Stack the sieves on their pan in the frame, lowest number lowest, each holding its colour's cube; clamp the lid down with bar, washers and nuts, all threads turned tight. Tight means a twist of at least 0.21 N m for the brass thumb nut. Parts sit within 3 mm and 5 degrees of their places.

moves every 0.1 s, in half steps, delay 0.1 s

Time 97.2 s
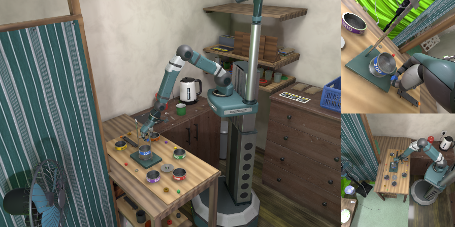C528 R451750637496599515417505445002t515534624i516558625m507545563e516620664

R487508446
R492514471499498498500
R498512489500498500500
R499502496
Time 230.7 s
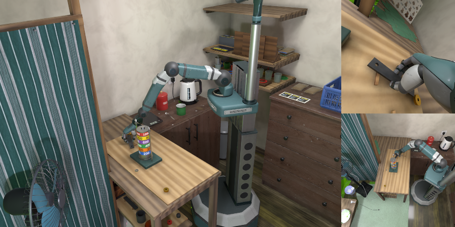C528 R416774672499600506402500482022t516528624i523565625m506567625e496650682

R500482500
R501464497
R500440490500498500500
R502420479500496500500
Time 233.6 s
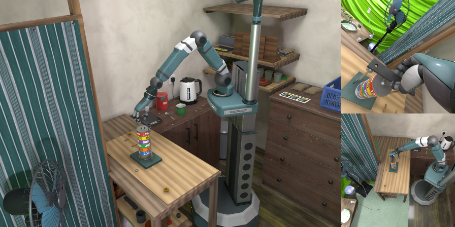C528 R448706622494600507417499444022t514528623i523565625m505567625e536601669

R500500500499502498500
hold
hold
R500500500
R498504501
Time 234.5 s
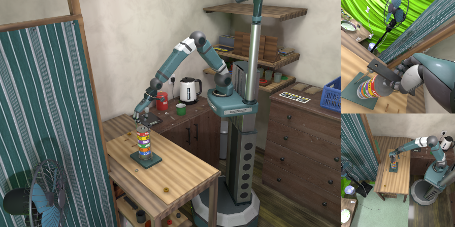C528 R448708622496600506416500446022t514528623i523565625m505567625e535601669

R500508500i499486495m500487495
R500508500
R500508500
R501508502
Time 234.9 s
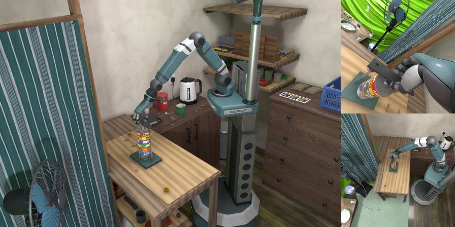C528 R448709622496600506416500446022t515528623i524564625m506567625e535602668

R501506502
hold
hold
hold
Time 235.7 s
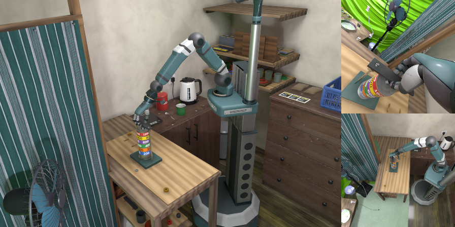C528 R448712622496600506416500446022t515528623i524564625m506567625e534603668

R500508500
R497506499
R503504501
R507504500
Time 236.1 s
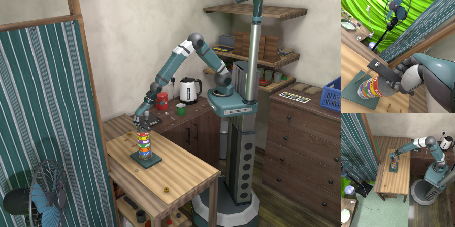C528 R448713622496600507416500446022t515528623i524564625m506567625e532604668

R503502498
R501502497
R500504500
R502504506
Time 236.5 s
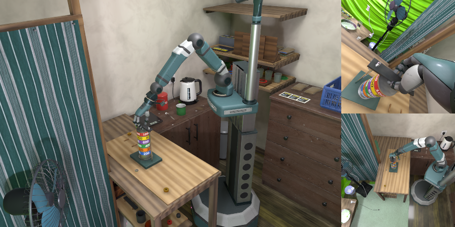C528 R448714622496600506416500446022t514528623i524564625m506567625e532604667

R502502503
R502500499i497485495
hold
hold
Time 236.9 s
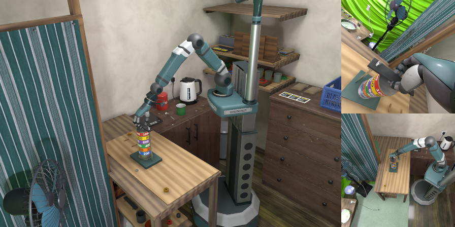C528 R448715622496600506416500446022t515529623i524565625m506567625e532604667

R500500500t500514496i500492498m500493498
Rt501500500i501500500m500499500
Rt500498500i501502500m500502500
Rt500496500i500504500m500504500
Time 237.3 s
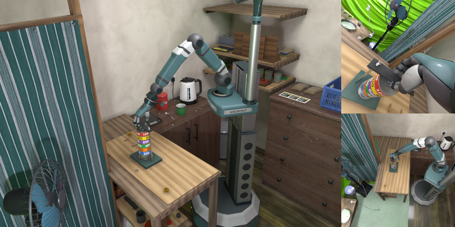C528 R448715622496600506416500446025t515527624i524566625m506568625e532604667

Rt499490500i500510500m500510500
Rt500489500i500510500
Rt500493500i500507500m500505500
hold
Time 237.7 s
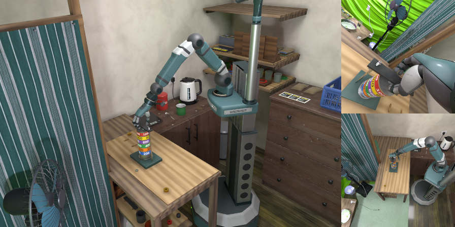C528 R448715622496600506416500446044t515517624i524575625m506577625e532604667

R500488500
R500468500
R502450513500502500500
R506446537500506500500
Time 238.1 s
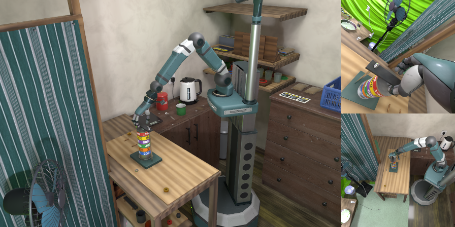C528 R448712622496600506416500446045t515516624i524576625m506577625e533603668

R507466563497514499500
R508500582493524497500
R503530590491532497500
R496546590489534498500
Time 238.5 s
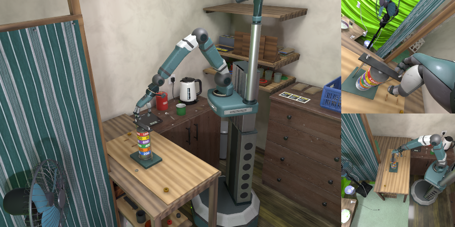C528 R450706636497600503409499458045t515516624i524577625m506577625e539598674

R491556589489534498500
R486560585489532498500
R481566581490530500500
R477570579490530500500
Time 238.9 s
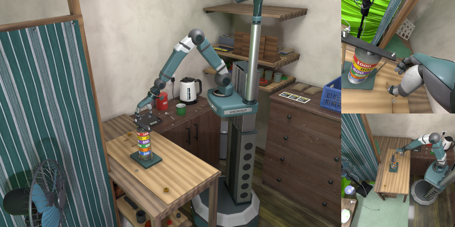C528 R449716651499600496402498478045t515516624i524577625m506577625e534600678

R474572576490530500500
R473572574490530500500
R474572571490528500500
R474574571490528500500
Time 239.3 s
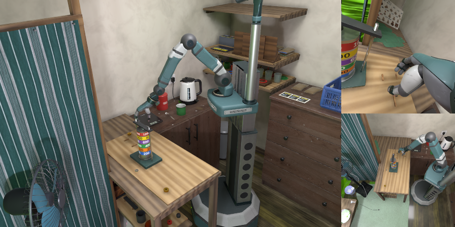C528 R444731666498599489400498500045t515516624i524577625m506577625e523607682

R473576570489528502500
R472578568489528502500
R475576563491524501500
R478572556494520502500
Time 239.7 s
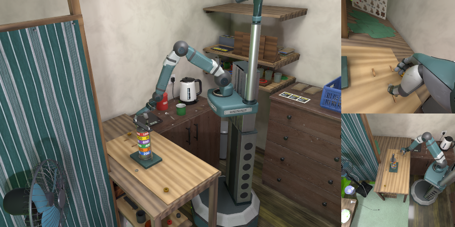C528 R438749681494598481403498523045t515516624i524577625m506577625e511619688

R482562544497514502500
R486550526
R493532515
hold
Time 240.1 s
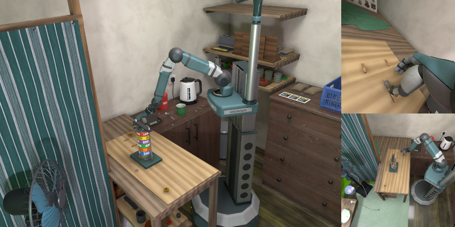C528 R434761688492597479405498530045t515516624i524577625m506577625e504630692

R499502503
hold
hold
Rt501500501i500502501m500499500
Rt500494502i498509502m500490497
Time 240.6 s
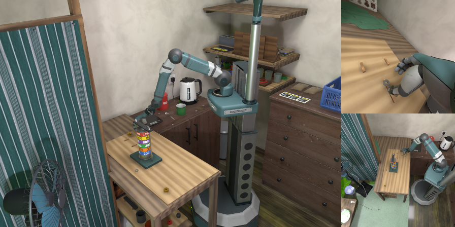C528 R434762688491598480405498530045t515516624i524577625m506577625e503632693

Rt500483502i495517502m499474480
Rt500477500i495523499m500468460
Rt500478497i494520496m500479460
Ri496512497m501491473
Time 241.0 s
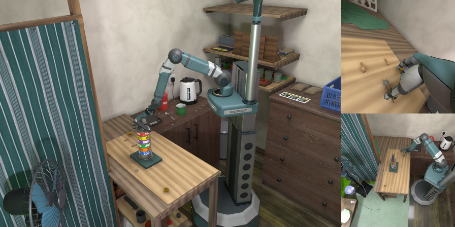C528 R434762688491598480405498530059t515498626i519598626m505547596e503632693

Rt500493498i497505498m501499487
Rm501499493
hold
Rm500500498
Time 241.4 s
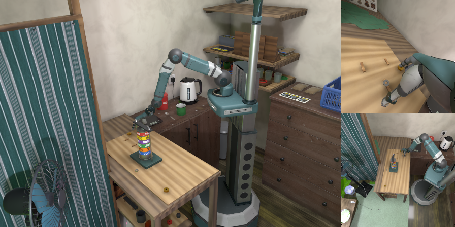C528 R434762688491598480405498530071t515488623i515606624m506543576e503632693

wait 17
R500502500t501517502i500482502
R500504500
R499506498t500514501i500485501
R499506498t500509500i500489500
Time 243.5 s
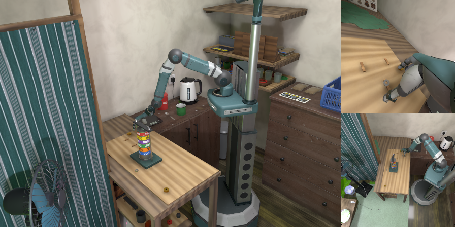C528 R434763688491598480405498530052t516500625i515592626m506544575e503632693

R501508497t500510500i500489500
R501512497t500511500i500489500
R498514497t500510500i500489500
R498516497t500509500i500495500
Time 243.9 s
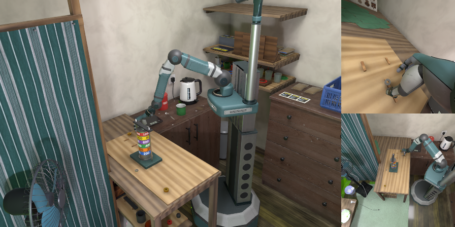C528 R434764688492598480405498530034t516512625i515579626m506544575e502634692

R498520497500498500500t500499500
R499524496t500506498i501490498m500500498
R498532494t500504500i500498500m500500499
R497534492t501512498i501490498m500500499
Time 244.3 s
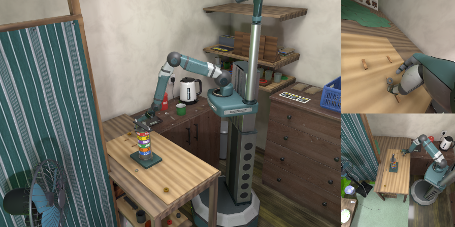C528 R433769687492598480404498530025t515518625i516572625m506544574e500637692

R498528494500498500500t499502500i499503500m500500501
R499514496t499499500i499503500
R500506500
hold
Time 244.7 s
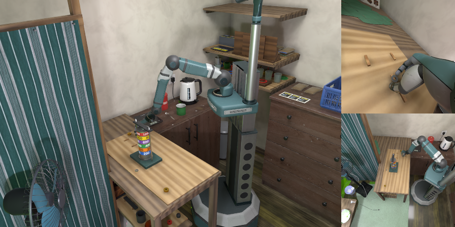C528 R433774686492598480404498529015t516525624i516567624m506543574e498642691

R500500500
hold
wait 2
Rt500505500i500496500
hold
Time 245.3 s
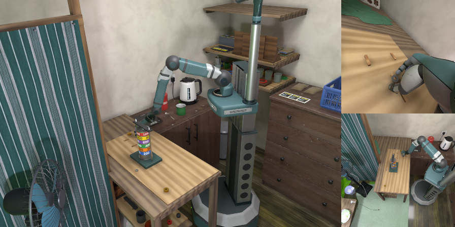C528 R433774686492598480404498529020t515522624i515571625m506543574e498642691

Rt500505500
Rt500504500i500496500
Rt500504500
Rt500504500i500496500
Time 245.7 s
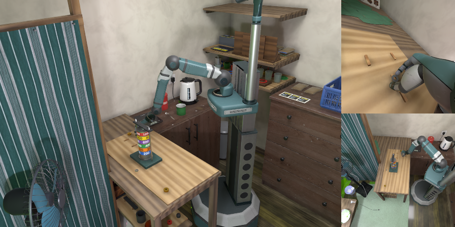C528 R433774686492598480404498529013t515527624i515567625m506543574e498642691

Rt500504500i500496500
Rt500504500i500496500
Rt500502499i500498499
Rt501507498i501493498m500500498
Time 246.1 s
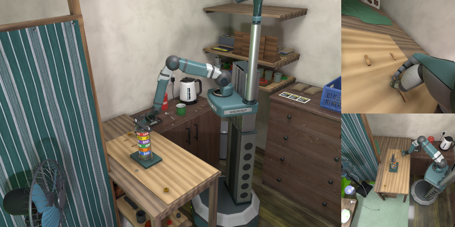C528 R433774686492598480404498529008t515531625i515564626m506543574e498642691

Rt501511496i502489496m500500497
Rt501512496
Rt501512497i502488497m500500497
Rt501512497m500500497
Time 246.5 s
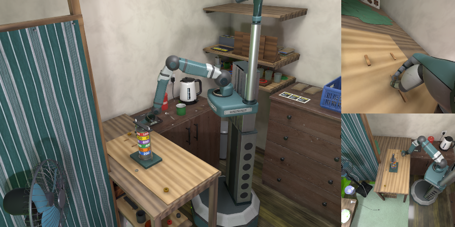C528 R433774686492598480404498529006t515532624i516563625m506544572e498642691

Rm500500497
Rm500500497
hold
R500496500m500500497
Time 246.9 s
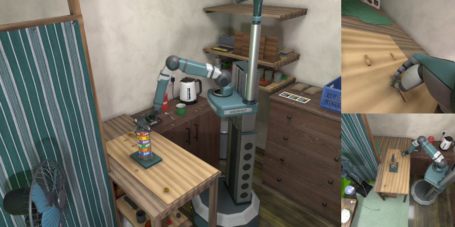C528 R433774686492598480404498529006t515532624i516563625m507544568e498642691

R500488500
R500472500m500500497
R499454496
R501436484500496500500
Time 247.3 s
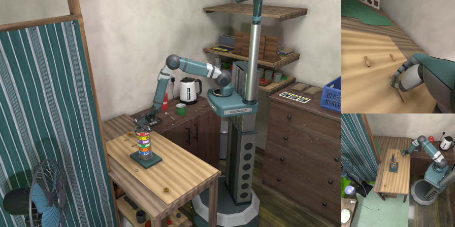C528 R433773686492598480404498529006t515532624i516563625m507544566e499640691

R502420467500494500500m500501498
R500410454500492500500
R500406444499490498500
R503406440501488497500
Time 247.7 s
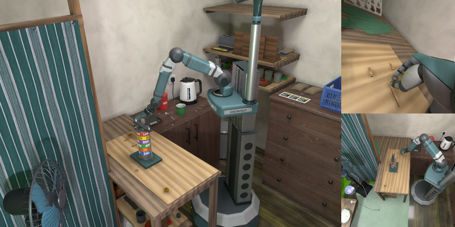C528 R433756680492597479403498525006t515532624i516563625m507545563e505627688

R502406436500486500500
R501408434500486500500
R502410433500488500500
R503410430499488498500
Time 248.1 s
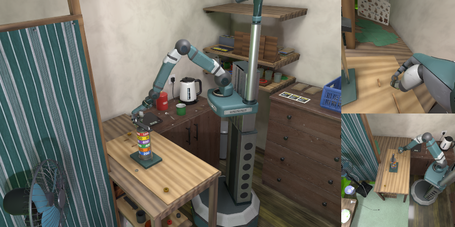C528 R433736668494598479401498516006t515532624i516563625m507545563e515614683

R503412430499488498500
R503414427500486500500
R508418424500486500500
R510428423500486500500
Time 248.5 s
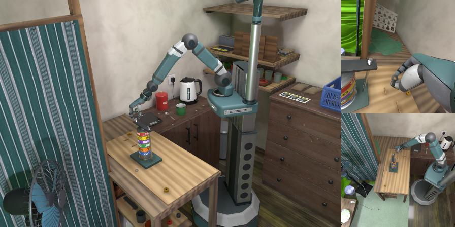C528 R434718654497598478400498507006t515532624i516563625m507545563e526606679

R513446428500486500500
R513470440500488500500
R511494459500492500500
R506506474
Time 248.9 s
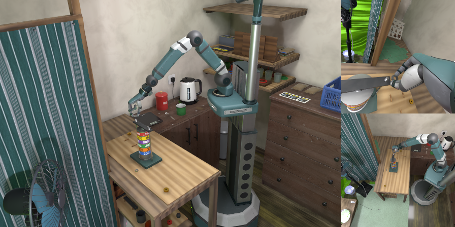C528 R436706639499598478400498497006t515532624i516563625m507545563e532602676

Rt502511497
hold
R502498499500500500500
hold
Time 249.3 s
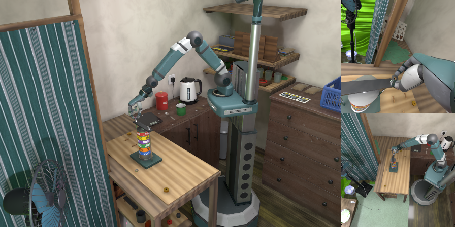C528 R437707636499598478400498495006t515532624i516563625m507545563e531602675

R500502500
R500508500
R500510500
R500510500
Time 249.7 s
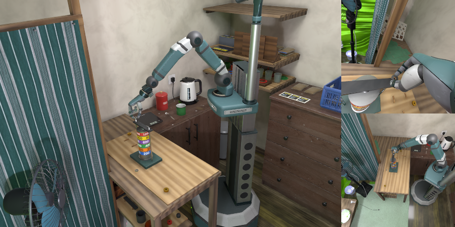C528 R437708636499598478400498495006t516532624i516562625m507545563e531603675

R501508502
R501506502
R500506500
R500508500
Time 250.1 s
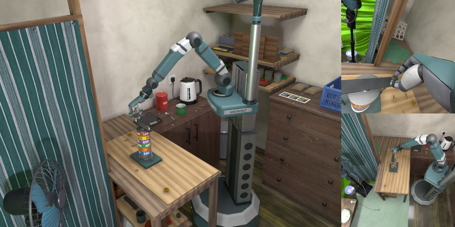C528 R437709636499598478400498495006t516532624i516562625m507545563e530603674

R500508500
R500508500
R500508500
R500506500
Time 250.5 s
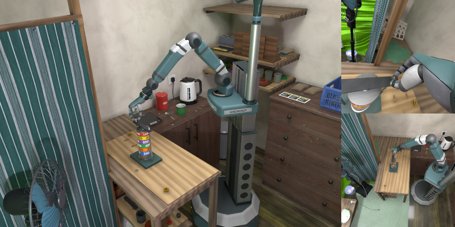C528 R437711636499598478400498495006t516532624i516562625m507545563e530604674

R500504500
hold
hold
hold
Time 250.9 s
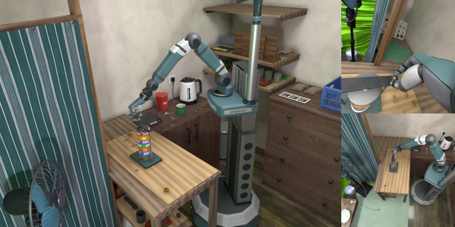C528 R437712636499598478400498495006t516532624i516563625m507545563e529604674

Rt501506498i500494498
Rt500501500i500499500
Rt500498500i500502500
Rt500496500i501504500
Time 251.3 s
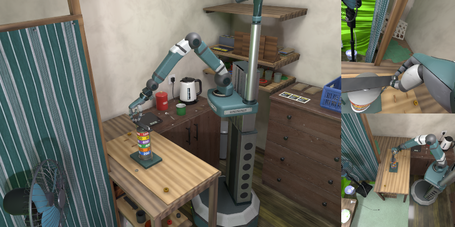C528 R437712636499598478400498495008t516531624i515563626m507545563e529604674

Rt500493500i500506500m500500502
Rm500499507
Ri499503500m500499509
Rm500499507
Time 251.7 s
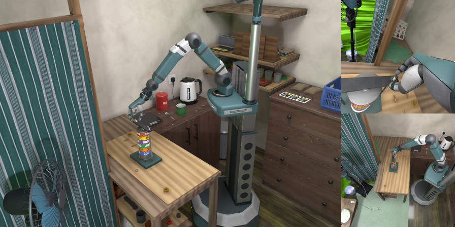C528 R437712636499598478400498495016t515525624i516569626m507544567e529604674

R500488500m500500505
R500466500
R501454484501498497500
R504460456501492494500m500500501
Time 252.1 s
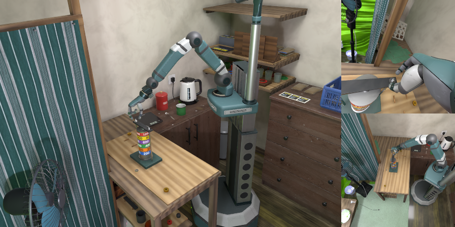C528 R437707636499598478400498495017t515524624i515570625m507543573e531603674

R503482430504488488500
R503516416510484479500
R505542412512484472500
R508558412515486468500
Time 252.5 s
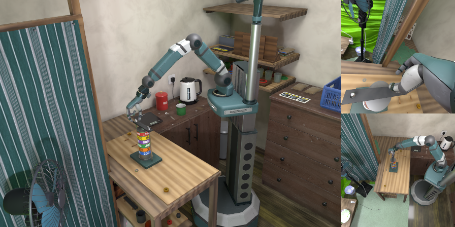C528 R438706622513598483401510486017t515524624i515570625m507543574e529605670

R509570418515488468500
R512580429516488470500
R514590442517490471500
R514598457517492471500
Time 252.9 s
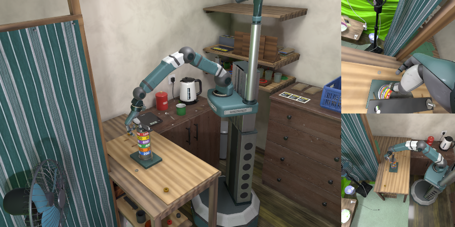C528 R440719608533594495407532481017t515524624i515570625m507543574e518621658

R515604468517494471500
R515606480516496474500
R515604487514496478500
R514596493510498483500
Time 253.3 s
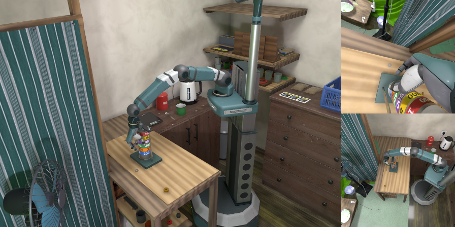C528 R444743601554584509418555482017t515524624i515570625m507543574e509644648

R512580497506498491500
R509560499
R504536499500500500500
hold
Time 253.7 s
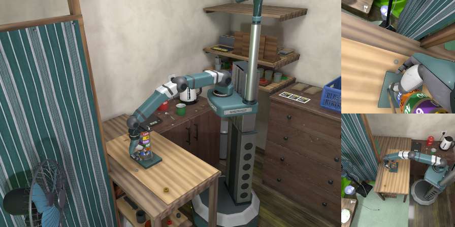C528 R447758600559580513422560483017t515524624i515570625m507543574e506661645

hold
hold
hold
hold
hold
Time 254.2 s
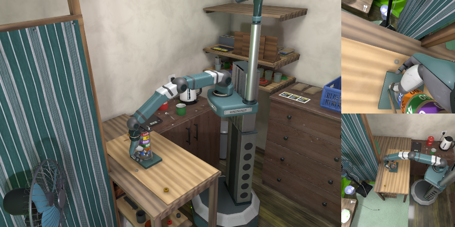C528 R447759600559580513422560483017t515524624i515570625m507543574e506663645

Rt515505500i500511500m499500505
Rt540525492i501533497m498511532
Rt550545477i506559484m496554551
Rt536560461i508556477m497598530
Rt503561454i508536479m500599496
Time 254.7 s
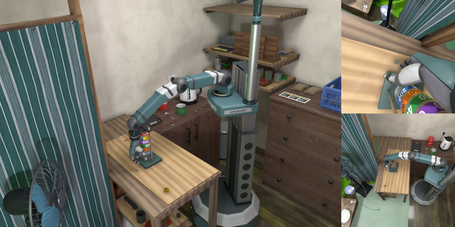C528 R447759600559580513422560483017t542536623i515591625m505546593e506663645

Rt489540470i507515488
Rt492516486i504508493m502512492
Rt497501501i503500500m500492506
Rt496491511i502490508m500449521
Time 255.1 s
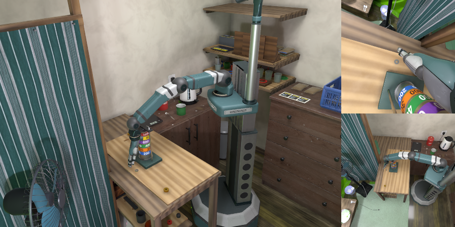C528 R447759600559580513422560483028t560602575i526640601m504650606e506663645

Rt488486516i503480516m500406497
Rt478481515i502475517m501406456
Rt477484511i501480512m502441442
Rt485492503i500487506
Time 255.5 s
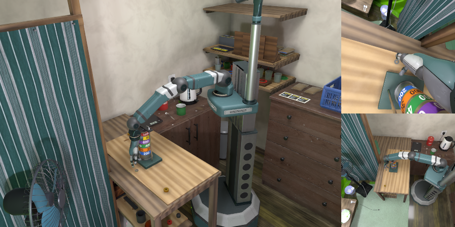C528 R447759600559580513422560483000t553591589i529627612m503574622e506663645

Rt492497499i500495502m500498486
Rt498498500m500500493
R500502500m500501495
R500514500t500498501
